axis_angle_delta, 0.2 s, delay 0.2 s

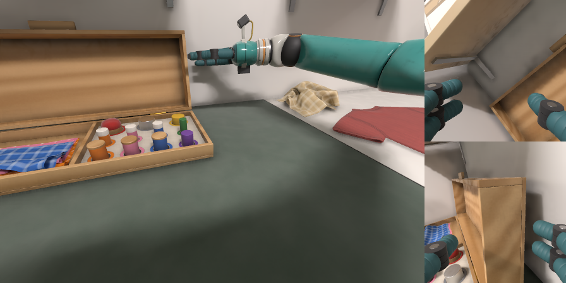R 670 -212 159, 46 88 -7, 87 -47 -15, 75, tips 0 -47 146, 12 46 147, -12 45 147. L 506 256 250, 97 -4 25, 15 -70 -70, 66, tips 0 42 146, 12 -41 147, -12 -41 147. Base. Head -24 30. Camera 183 -37 209, 79 -35 -50, -41 -91 0

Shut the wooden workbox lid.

right position: 0.9 0.7 -0.4; rotation: 0.41 0.91 0.00 0.5; gripper: 7.6; thumb: 0.0 0.0 0.0; index: 0.0 0.0 0.0; middle: 0.0 0.0 0.0
left gripper: 6.6; thumb: 0.0 0.0 0.0; index: 0.0 -0.1 0.0; middle: 0.0 0.0 0.0
base: 0.0 0.0 0.0
